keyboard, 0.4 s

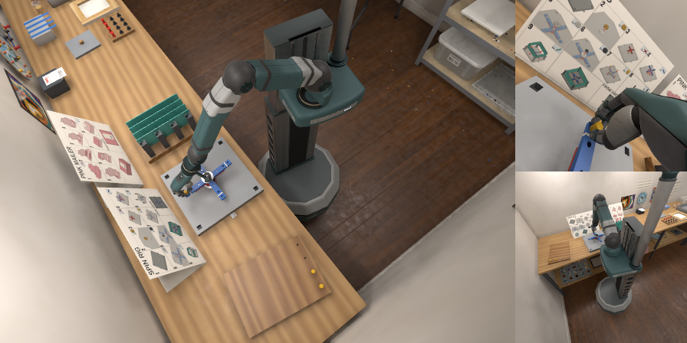R -402 1207 475, -3 100 -1, -87 -3 -49, 6, tips 14 34 124, 24 55 125, 6 55 124. Base. Camera 2100, -7 90 42, 100 8 0

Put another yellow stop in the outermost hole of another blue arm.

> r5 x6 thumb -2 -10 4 index 2 6 3 middle 1 2 2
